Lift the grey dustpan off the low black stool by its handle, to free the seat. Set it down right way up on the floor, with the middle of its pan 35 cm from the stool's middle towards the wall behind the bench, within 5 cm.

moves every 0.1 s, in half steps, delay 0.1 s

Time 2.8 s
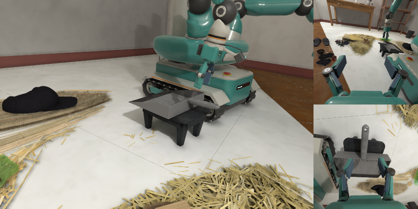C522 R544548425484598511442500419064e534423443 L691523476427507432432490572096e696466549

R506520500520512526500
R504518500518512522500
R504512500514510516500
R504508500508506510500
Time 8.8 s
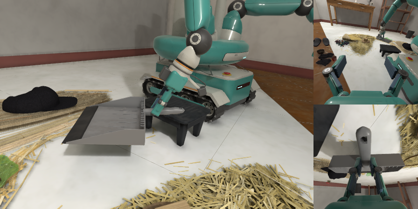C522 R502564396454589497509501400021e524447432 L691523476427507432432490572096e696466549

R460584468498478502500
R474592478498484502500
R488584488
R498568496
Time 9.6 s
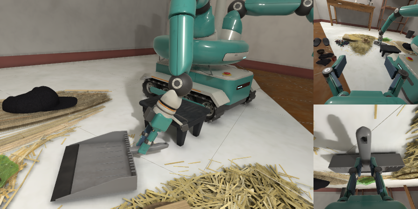C522 R494594390455589490525501403021e520477429 L691523476427507432432490572096e696466549

R500506500
R500502500
hold
R500500500
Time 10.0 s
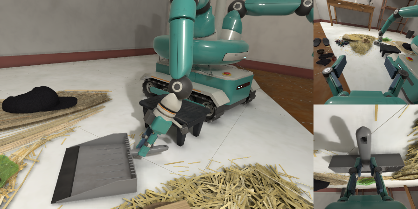C522 R494595390455588489524501403022e520479429 L691523476427507432432490572096e696466549

hold
hold
hold
R500496500
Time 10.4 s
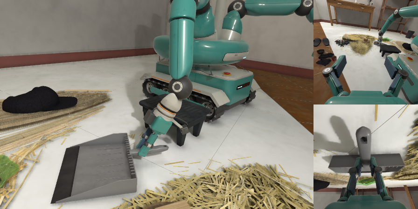C522 R494595390455588489524501403022e520480429 L691523476427507432432490572096e696466549

hold
hold
hold
R500498500500500502521
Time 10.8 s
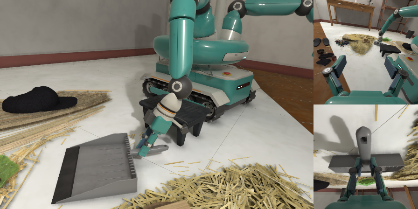C522 R494595390455589490524501403021e520479429 L691523476427507432432490572096e696466549

hold
hold
hold
hold
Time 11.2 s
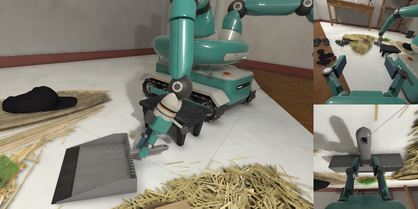C522 R494595390454588490524501403040e520479429 L691523476427507432432490572096e696466549

hold
R500494500500500498540
R504486500500500498540
R508468502498500500540
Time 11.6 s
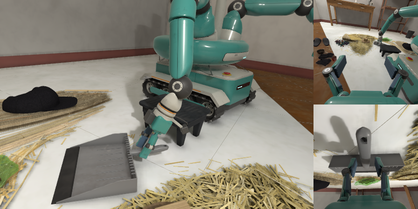C522 R494595390455589490524501403053e520479429 L691523476427507432432490572096e696466549

R514444504498500500537
R516424504
R518418504
R516426506
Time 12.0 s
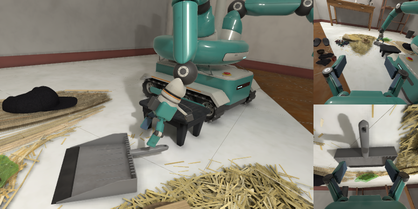C522 R497582391455588488525500403096e521468429 L691523476427507432432490572096e696466549

R512446504
R506470502502500500500
R502488502
hold
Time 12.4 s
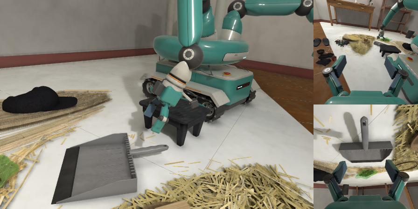C522 R499572391455589489525500403096e522456430 L691523476427507432432490572096e696466549

R500498500
hold
hold
hold
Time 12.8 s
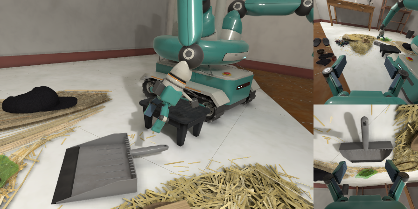C522 R499572391455589489525501403096e522456430 L691523476427507432432490572096e696466549

hold
hold
hold
hold
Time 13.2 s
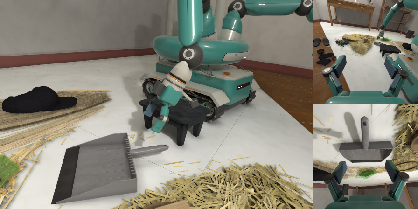C522 R499572391455589489525501403096e522456430 L691523476427507432432490572096e696466549

hold
hold
hold
hold
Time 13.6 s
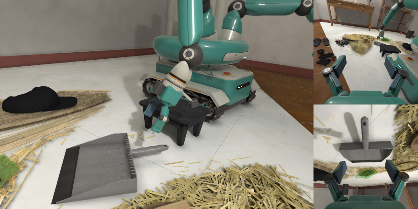C522 R499572391455589489525501403096e522456430 L691523476427507432432490572096e696466549

hold
hold
hold
hold
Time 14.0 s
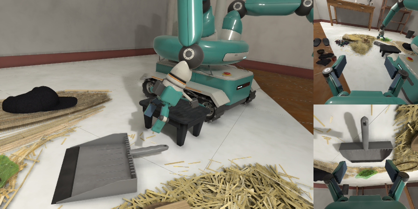C522 R499572391455589489525501403096e522456430 L691523476427507432432490572096e696466549

done
